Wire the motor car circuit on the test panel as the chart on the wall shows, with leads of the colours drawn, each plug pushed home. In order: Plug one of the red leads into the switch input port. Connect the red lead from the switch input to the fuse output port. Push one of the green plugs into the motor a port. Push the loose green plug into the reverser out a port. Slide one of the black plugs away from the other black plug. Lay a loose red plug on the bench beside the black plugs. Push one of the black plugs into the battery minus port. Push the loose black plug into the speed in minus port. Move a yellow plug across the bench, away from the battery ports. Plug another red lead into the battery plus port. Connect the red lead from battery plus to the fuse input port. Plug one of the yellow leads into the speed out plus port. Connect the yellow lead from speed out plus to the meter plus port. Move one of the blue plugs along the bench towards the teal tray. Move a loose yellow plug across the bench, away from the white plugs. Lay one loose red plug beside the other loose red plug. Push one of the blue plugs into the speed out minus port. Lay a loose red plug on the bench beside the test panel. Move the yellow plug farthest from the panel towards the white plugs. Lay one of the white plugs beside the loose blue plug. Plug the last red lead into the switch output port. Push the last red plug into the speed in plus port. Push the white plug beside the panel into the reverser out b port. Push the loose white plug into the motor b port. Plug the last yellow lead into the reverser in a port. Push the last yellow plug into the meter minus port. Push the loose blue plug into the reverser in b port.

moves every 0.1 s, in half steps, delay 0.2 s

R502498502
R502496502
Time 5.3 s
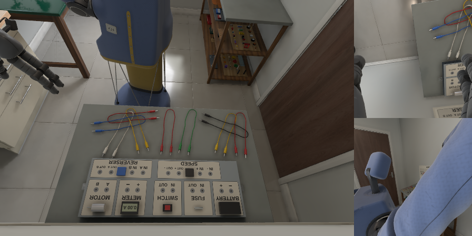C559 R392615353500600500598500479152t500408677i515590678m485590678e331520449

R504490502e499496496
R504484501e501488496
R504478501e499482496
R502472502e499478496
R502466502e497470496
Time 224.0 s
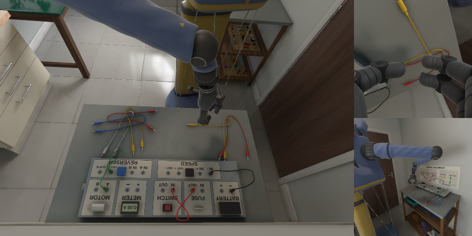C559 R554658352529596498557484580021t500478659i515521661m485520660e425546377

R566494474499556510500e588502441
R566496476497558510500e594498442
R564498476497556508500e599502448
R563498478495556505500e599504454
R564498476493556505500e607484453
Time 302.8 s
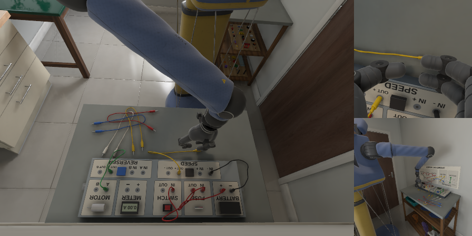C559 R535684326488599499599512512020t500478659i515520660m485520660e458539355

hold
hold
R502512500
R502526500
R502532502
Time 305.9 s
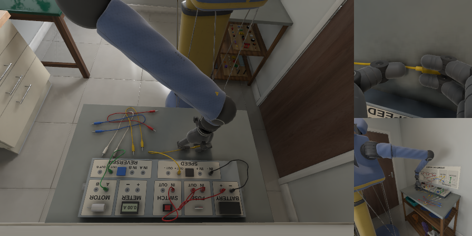C559 R535696331488599498598512517021t500478659i515521660m485521660e460549356

R501484506
R504472502
R504460501m500499500e490476501
R502444500e490468501
R502430502e486460502
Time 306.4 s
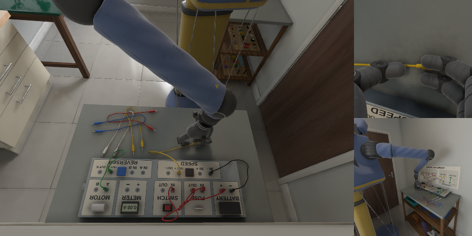C559 R535693334488599498597513520021t500478659i515521660m485521661e458547356

R502424502e483460504
R502434502e485466504
R502464502e494480501
hold
R502498500
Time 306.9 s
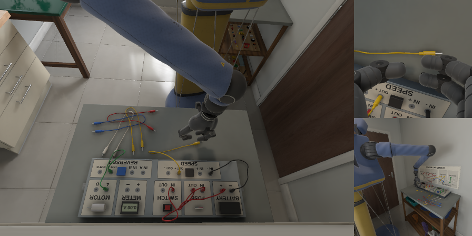C559 R535675334488599497597512520020t500478659i515521660m485520661e454536357

R502496502500500500500
R501500504500496498500
R503510506501488494500
R503516506504478488500
R501516506504466482500
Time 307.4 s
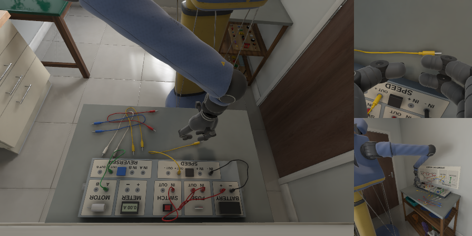C559 R535676334489599498597511522020t500478659i515521660m485520661e454536357

R501516506501458478500
R501516506499454476500e441512537
R501514506497452473500e441508539
R501514504496450471500
R499514504493452473500
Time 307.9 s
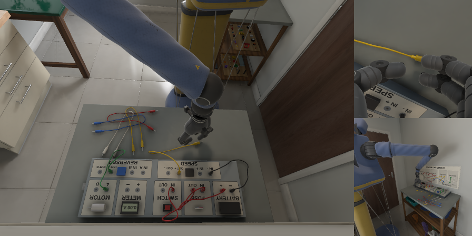C559 R536681335507600499583495555020t500478659i515521660m485520661e443539364

R499514506491454475500
R501514504491458475500
R500514502491464477500
R498516502490472483500e475514523
R499520504492480487500e486514514
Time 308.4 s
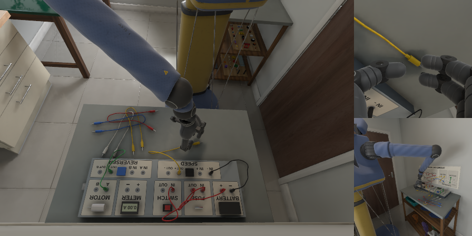C559 R536686336530595501549484586020t500478659i515521660m485520661e430542373

R500518502495488491500e493510507
Re495510505
R500500502
hold
R501498504
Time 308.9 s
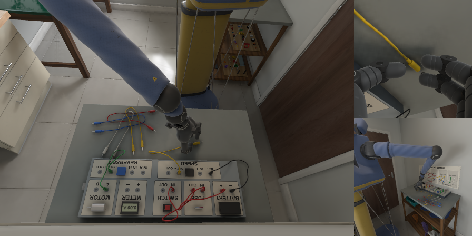C559 R536690336538593501536484592020t500478659i515521660m485520661e426545376

hold
hold
hold
R504498502
hold
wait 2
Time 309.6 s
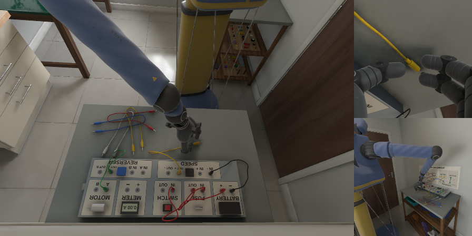C559 R536690336538593501536484592020t500478659i515521660m485520661e426545377

R502498502500498500500
R506500501500496500500
R510502499500496500500
R510502499500494500500
R510502501500494500500
R512504502500494500500
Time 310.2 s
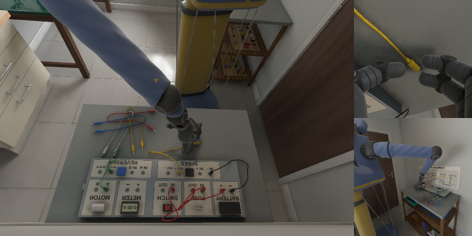C559 R537691336538593502534484593020t500478659i515521660m485520661e427545376

R512504500500494500500
R510502499500496500500
R508502499498496500500
R510502499498494500500
R510504499500494500500
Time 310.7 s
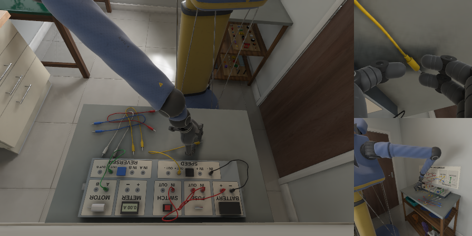C559 R540692335538592504529484594020t500478659i515521660m485520661e430546373

R510506501
R508506501
R506506501
R504508502
R504508502
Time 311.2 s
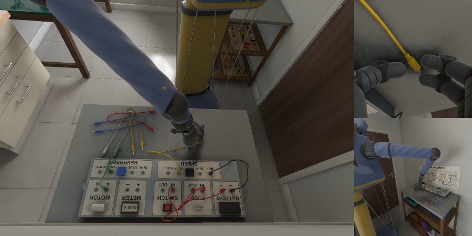C559 R542694335538592506526484595020t500478659i515521660m485520661e433548371

R502496502
hold
R502498502
hold
hold
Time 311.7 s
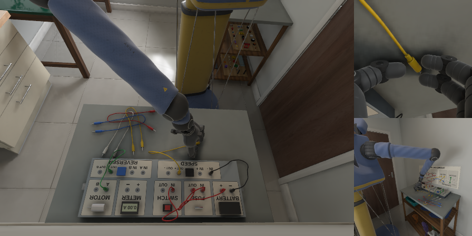C559 R542695335538592505526484595020t500478658i515521660m485520661e434548371

hold
Ri500499499m500499499
Rt500505500i500495499m500494499
Ri500495500
Ri500495500m500495500
R500498502t500503500i500495500m500495500
Rt500503500i500495500m500495500
Rt500503500i500495500m500495500
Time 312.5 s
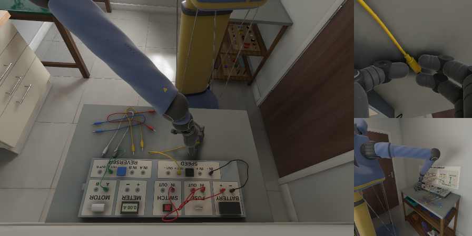C559 R543696335538592505526484595011t500482658i515517660m485515660e434548371

R502500502t500504500i500496500m500495500
Rt500504500i500496500
Rt500501498i500499499m500499499
R502500502t500504496i500496498m500498498
Rt500507494i500493496m500496496
